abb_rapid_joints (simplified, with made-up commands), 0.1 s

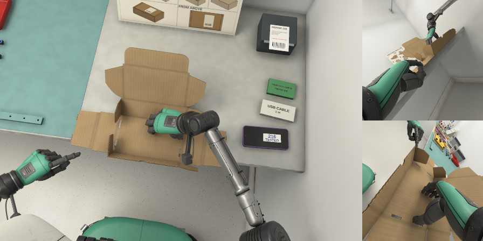R joints 33 31 -42 90 67 -66 -54, 468 -74 817, 9 -1 -100, 12 99 1, 70, tips 14 4 125, 21 90 125, 4 89 125, -13 90 122, -27 91 109. L joints -30 21 12 102 111 -51 -100, 337 227 779, 44 -45 -78, -55 55 -63, 0, tips 32 -78 95, 29 -110 122, 5 -40 64, -10 -37 59, -22 -38 54. Torso joints 307. Base. Camera 148 -140 1829, 34 2 -94, 14 -99 3
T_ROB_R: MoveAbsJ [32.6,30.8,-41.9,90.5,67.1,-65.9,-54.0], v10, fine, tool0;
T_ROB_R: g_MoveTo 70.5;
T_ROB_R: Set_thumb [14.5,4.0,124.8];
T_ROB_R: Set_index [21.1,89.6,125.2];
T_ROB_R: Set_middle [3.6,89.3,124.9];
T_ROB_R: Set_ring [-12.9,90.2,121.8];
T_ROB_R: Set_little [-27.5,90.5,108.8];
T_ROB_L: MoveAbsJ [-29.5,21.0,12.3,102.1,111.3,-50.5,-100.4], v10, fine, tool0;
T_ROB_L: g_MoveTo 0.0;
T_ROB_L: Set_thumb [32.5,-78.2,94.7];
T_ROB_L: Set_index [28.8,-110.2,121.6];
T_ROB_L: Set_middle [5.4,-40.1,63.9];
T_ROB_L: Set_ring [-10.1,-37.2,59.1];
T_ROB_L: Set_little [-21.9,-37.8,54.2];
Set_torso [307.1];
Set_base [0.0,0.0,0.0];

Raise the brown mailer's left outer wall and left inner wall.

T_ROB_R: MoveAbsJ [32.2,30.6,-42.1,88.9,67.2,-65.4,-55.4], v80, fine, tool0;
T_ROB_R: g_MoveTo 55.4;
T_ROB_R: Set_thumb [16.0,4.8,124.9];
T_ROB_R: Set_index [21.2,83.4,125.9];
T_ROB_R: Set_middle [4.3,90.2,125.7];
T_ROB_R: Set_ring [-13.0,90.6,121.6];
T_ROB_R: Set_little [-27.9,91.6,108.0];
T_ROB_L: MoveAbsJ [-19.9,17.3,10.9,88.4,115.7,-57.0,-110.0], v600, fine, tool0;
T_ROB_L: Set_thumb [32.9,-78.7,94.8];
T_ROB_L: Set_middle [5.4,-40.2,63.8];
T_ROB_L: Set_ring [-10.2,-37.2,59.0];
T_ROB_L: Set_little [-21.7,-37.8,54.2];
Set_base [0.2,-0.1,0.0];
